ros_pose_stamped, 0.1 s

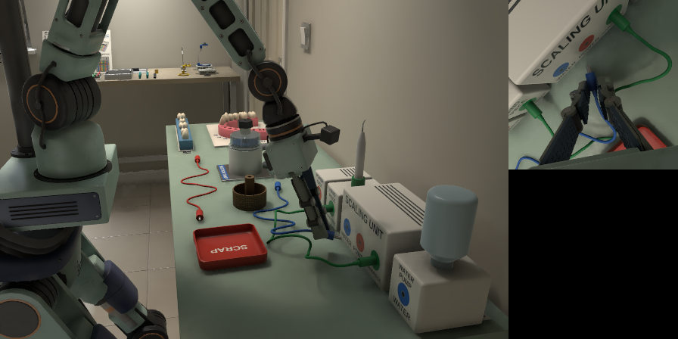R 486 -213 60, 32 -15 -93, -50 -87 -3, 14. Base. Camera 222 -914 450, 18 92 -35, 98 -20 0
pose: {position: {x: 0.4857, y: -0.2133, z: 0.0604}, orientation: {x: 0.950, y: -0.255, z: 0.179, w: 0.033}}
gripper: {position: 0.0144}
base: {forward: 0.0000, left: 0.0000, turn_left: 0.000}

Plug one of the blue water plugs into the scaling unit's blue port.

pose: {position: {x: 0.4861, y: -0.2062, z: 0.0594}, orientation: {x: 0.964, y: -0.176, z: 0.198, w: 0.017}}
gripper: {position: 0.0000}
base: {forward: 0.0001, left: 0.0000, turn_left: 0.000}
